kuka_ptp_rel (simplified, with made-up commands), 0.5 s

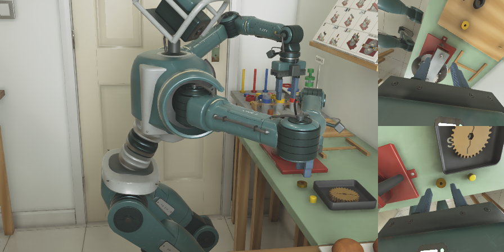R joints 89 59 -88 123 -89 91 -113, 377 -220 57, 0 1 -100, -4 -100 -1, 46. L joints 121 28 -105 98 -62 87 -10, 433 88 191, 0 0 -100, 97 23 0, 49. Torso joints 264. Base. Camera -144 -1285 579, 16 93 -33, 99 -17 1

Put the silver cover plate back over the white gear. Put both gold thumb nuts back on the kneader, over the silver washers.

R: PTP_REL {A1 0.03, A2 0.01, A3 0.02, A4 -0.03, A5 0.06, A6 0.03, A7 -0.04}
L: PTP_REL {A1 -0.18, A2 12.03, A3 -11.07, A4 1.02, A5 -4.63, A6 -5.27, A7 26.57}
L: GRIP(46.4)
